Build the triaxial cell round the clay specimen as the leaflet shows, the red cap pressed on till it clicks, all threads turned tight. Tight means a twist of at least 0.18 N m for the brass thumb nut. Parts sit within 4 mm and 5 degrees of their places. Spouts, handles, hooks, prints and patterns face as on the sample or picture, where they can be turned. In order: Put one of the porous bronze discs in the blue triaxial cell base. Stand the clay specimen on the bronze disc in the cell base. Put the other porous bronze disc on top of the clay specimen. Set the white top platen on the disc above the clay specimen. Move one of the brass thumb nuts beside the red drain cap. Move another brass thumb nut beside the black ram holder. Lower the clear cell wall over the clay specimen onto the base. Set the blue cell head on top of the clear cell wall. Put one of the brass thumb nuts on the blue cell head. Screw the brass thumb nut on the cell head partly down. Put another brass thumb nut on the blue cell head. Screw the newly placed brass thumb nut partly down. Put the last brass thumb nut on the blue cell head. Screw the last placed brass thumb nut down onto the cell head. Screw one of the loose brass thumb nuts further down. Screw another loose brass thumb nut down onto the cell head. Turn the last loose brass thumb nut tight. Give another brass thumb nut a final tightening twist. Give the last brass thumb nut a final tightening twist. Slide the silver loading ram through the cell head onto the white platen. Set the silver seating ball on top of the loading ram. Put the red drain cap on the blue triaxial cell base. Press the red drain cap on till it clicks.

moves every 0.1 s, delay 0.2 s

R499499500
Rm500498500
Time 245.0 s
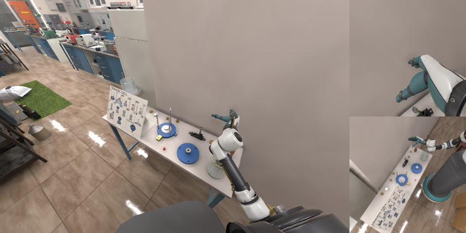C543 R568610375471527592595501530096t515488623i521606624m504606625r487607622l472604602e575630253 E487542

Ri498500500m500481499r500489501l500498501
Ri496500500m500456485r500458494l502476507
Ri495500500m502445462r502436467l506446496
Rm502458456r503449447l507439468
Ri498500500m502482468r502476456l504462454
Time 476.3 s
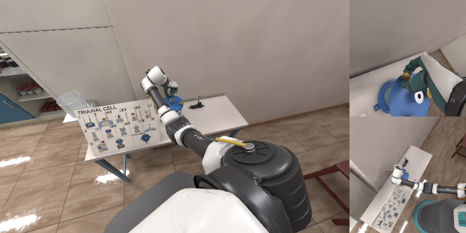C550 R492631408499600499570501572024t515527624i524565625m506567625r490540560l478540554e504604318 E465550

R501498498500442500500t500499500i500503500r500500502l501499502
R500497498500439500500l501499504
R500498498501438500500m500501500r500500502
R499498499501438500500t501500500r500500502l500500503
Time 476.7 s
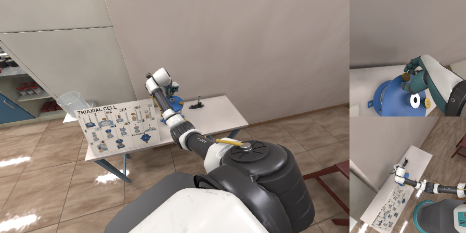C550 R492631408500600499533501594031t514523625i524569625m506570625r490540561l478539555e512611315 E465550

R499498499500437501500r500500502
R499497499500438501500t500506500i500495500m500495500r500500503
R500498498500440501500m500495500
R500497498500445501500t500505500i500495500m500495500
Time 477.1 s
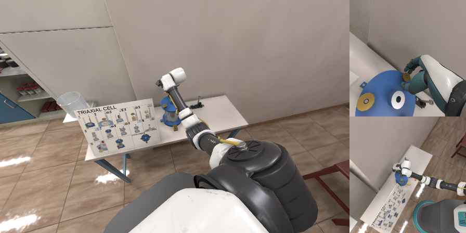C550 R492631408502600500455501589032t515523624i524570625m506570625r490540563l479539559e528612317 E465550

R499497498500476501500t501507498i499496499m500497499
R499497499500516501500t501514496i499494498m500494498r500500498l500501498
R499498498500547500500t501517495i499493498m499494497r500500497l501500497
R499497498500559501500t500515496i499495499l501501497
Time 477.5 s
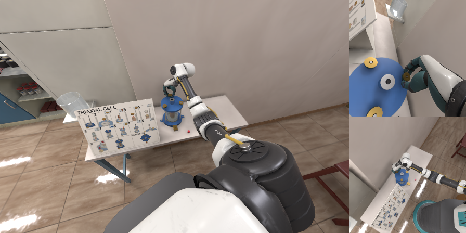C550 R492631408501600501410501543023t516527625i524565625m506566625r490540566l479539559e534603325 E465550

R499497499500563501500t500515496i499493499m500493498r500500497l501501498
R499497500500563500500t501513496i499493498m500493498r500500497l500500498
R499497500500563499500t501512497i499494498m500494498l500500498
R499497499500563499500t501509498i499496499m500496499r500500498
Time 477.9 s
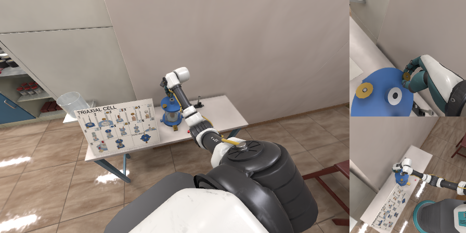C550 R492631407500600500456500590020t515530624i524564625m506565625r490540562l479540556e529612317 E465550

R500497499500563499500t500504499i500499500m500498500
R500497499500562499500t500501500i500500501m500501500r500500501l500500501
R500497498500535499500t500498500i500502500m500502500
R500497498500491499500t500496500i500504500m500504500
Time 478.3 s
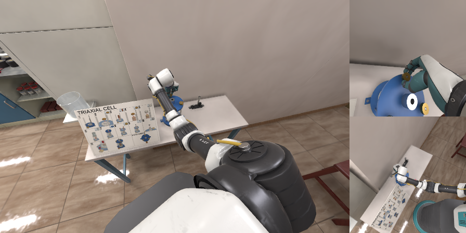C550 R492631408500600499536501593021t515529624i524564625m506565625r491540560l479540554e511610315 E465550

R501498498500454500500i500504500m500504500
R501498498501440500500i500504500m500503500r500500501l501500501
R501498498501438500500m500501500r500500502l500500502
R499498499500437500500t500499500r500501503
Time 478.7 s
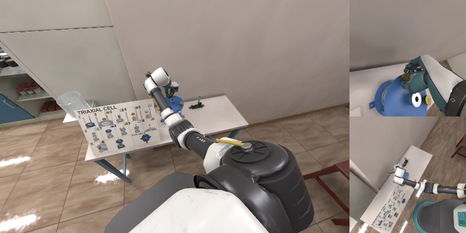C550 R492631408500600499541501591028t515525624i524568626m506569625r491540561l479540555e511609315 E465550

R498498499500437500500r499501503l500500502
R498497499500437501500t500502500i500498500m500498500r499500503l500499503
R499498498500439501500t500505500i500495500m500495500
R500497499500441501500t501502500i500498500m500499500r500500501
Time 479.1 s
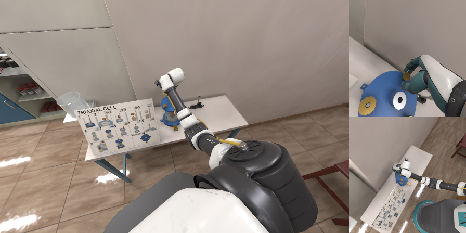C550 R492631408502600499461501592031t515524624i524570626m506570625r490540564l479540557e527612317 E465550

R500497498500452502500t501513497i499493498m500493498r500501499l501500499
R499496499500472502500t502525491i498488496m499489495r500500497l501500497
Rt502530488i498486495m499486494r500500497
Rt501522492i499490497m500491496r500500497l501500497
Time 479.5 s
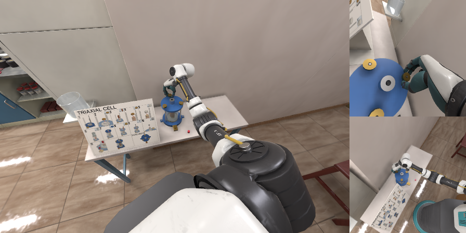C550 R492631408501600501409501541024t516528624i524566625m506567625r490540566l479539559e534603326 E465550

R499496499m500491497r500500497l501501497
R499496499500503500500t501519494i499492498m500492497
R499497499500519500500t500517495i499493498m500493498r500500497l500500498
R499497499500538500500t500513496i499495498m500495498r500501497l500500498
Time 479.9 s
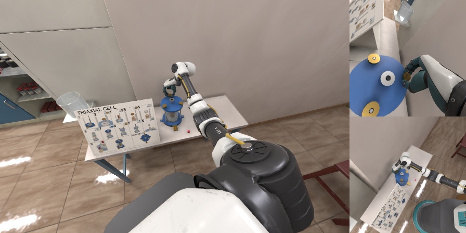C550 R492631407500600500406500533019t516530624i524563625m506565624r490540562l479539556e534601327 E465550

R499497499500554500500t500511497i499496499m500496499l500500498
R499497499500560500500t500509498i499497500m500497499r500501498l500501498
R499497499501562500500r500501498
R499497499501562499500i499496499l500501499
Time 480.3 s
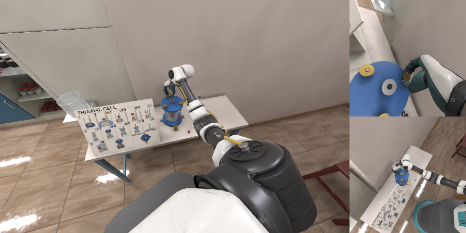C550 R492631407501600499426501567020t516530624i524564625m507565625r490541558l479540553e534608321 E465550

R499497499500563499500t500508498i500497499r500501499l500501499
R500497499500562499500t500507498i500498499m500498499
R500497499500562499500t500503500i500499500m500499500
R500497499500562499500t500499500i500501500m500501500l500499501
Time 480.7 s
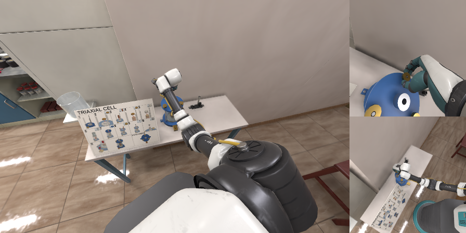C550 R492631408500600499498501600021t515529624i523564625m507565625r490541557l478541551e519613315 E465550

R500496499500546499500t500497500i500503500m500502500r500499500
R500496499501523499500t500496500i500505500m500504500
R500497499500491499500
R500498498500463500500t500497500i500503500m500502500r500500503l501500502
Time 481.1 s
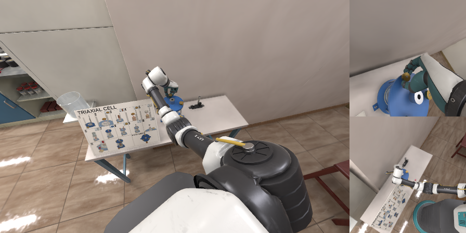C550 R492631408499600499568501574024t515527624i524565625m507567625r490542557l478541552e504604318 E465550

R501499498500444500500r500499504l501499504
R500498498501439500500r499501505l500499503
R500498499501438500500r500500505l500499505
R499498499500438500500r500500504
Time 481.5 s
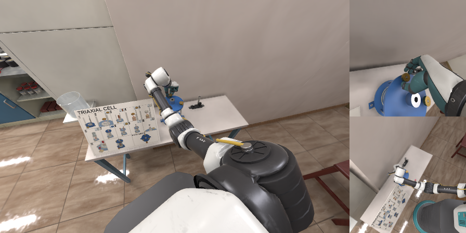C550 R492631408500600499539501592031t515524624i524570625m507570625r490541559l479540554e511610315 E465550

R499498499500437501500r500499503l501500503
R499497499500438501500t500502500i500498500m500498500r500500502l501500502
R499498498500439501500t500505500i500495500m500495500r500500502
R499497498500441501500
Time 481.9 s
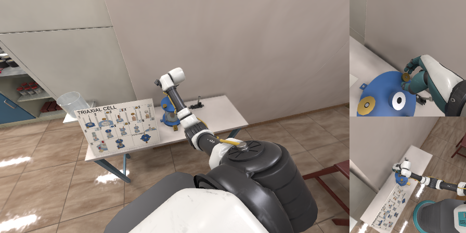C550 R492631408502600500460501592032t515523624i524570625m507570625r490540564l478539558e527612317 E465550

R499497498500465502500t500501500i499500500m499500500
R499496499500505501500t501509498i499497499m499497499r500500499l500500499
R499498498500539501500t501518495i499493498m499493497r500500497l500500497
R499498497500556500500t503527490i499488496m500489495l501500497
